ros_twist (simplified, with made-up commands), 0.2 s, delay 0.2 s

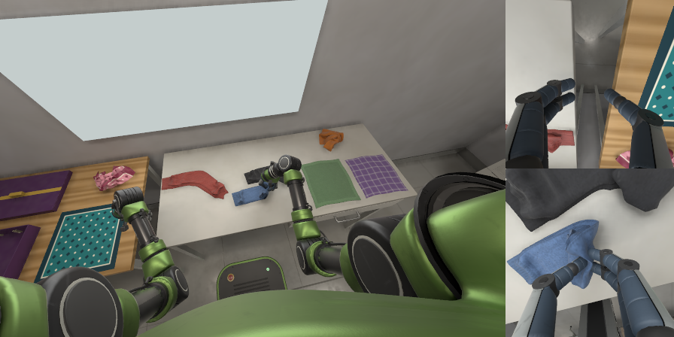R 496 -172 873, 0 1 -100, -27 -96 -1, 0, tips 0 -11 145, 12 5 147, -12 6 147. L 440 455 882, 0 0 -100, 3 100 0, 42, tips 0 30 145, 12 -29 147, -12 -29 147. Base. Head -11 57. Camera 102 -13 1701, 53 -10 -84, -19 -98 0

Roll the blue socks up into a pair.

right_twist: {linear: {x: -0.002, y: 0.054, z: -0.016}, angular: {x: -0.58, y: 0.12, z: 0.27}}
right_gripper: {position: 0.000}
right_thumb: {thumb_x: 0.000, thumb_y: 0.000, thumb_z: 0.000}
right_index: {index_x: 0.000, index_y: 0.000, index_z: 0.000}
right_middle: {middle_x: 0.000, middle_y: 0.000, middle_z: 0.000}
left_twist: {linear: {x: 0.000, y: 0.002, z: -0.001}, angular: {x: 0.00, y: 0.00, z: 0.00}}
left_gripper: {position: 0.042}
left_thumb: {thumb_x: 0.000, thumb_y: 0.000, thumb_z: 0.000}
left_index: {index_x: 0.000, index_y: 0.000, index_z: 0.000}
left_middle: {middle_x: 0.000, middle_y: 0.000, middle_z: 0.000}
cmd_vel: {linear: {x: 0.000, y: 0.000}, angular: {z: 0.00}}
head: {pan: 0.00, tilt: 0.00}
